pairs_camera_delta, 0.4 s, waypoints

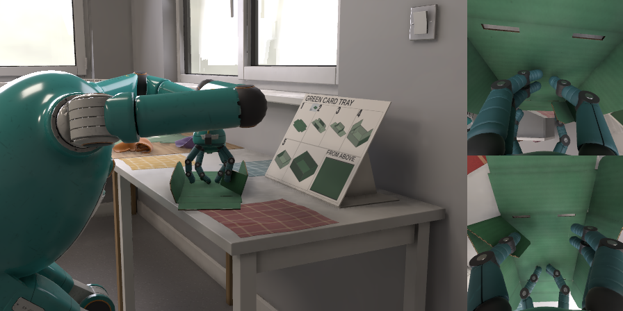R -67 60 1508, 0 99 17, -100 1 -5, 80, tips 0 -49 146, 12 48 146, -12 48 147. L -64 69 1629, 6 95 -31, 100 -4 6, 11, tips 0 15 145, 12 -12 144, -12 -14 147. Base. Camera 365, -1 -99 -17

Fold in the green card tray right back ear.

R: position x=+0 y=+3 z=-17 rotation rx=+0.0 ry=+0.4 rz=+0.1 grip=+1 thumb thumb_x=+0 thumb_y=+0 thumb_z=+0 index index_x=+0 index_y=+0 index_z=+0 middle middle_x=+0 middle_y=+0 middle_z=-1 | L: position x=-7 y=+14 z=+2 rotation rx=-0.1 ry=-0.1 rz=+1.2 grip=+20 thumb thumb_x=+0 thumb_y=+0 thumb_z=+0 index index_x=+0 index_y=-41 index_z=+6 middle middle_x=+0 middle_y=+0 middle_z=+0 | base forward=+0 left=+0 turn_left=+0.0
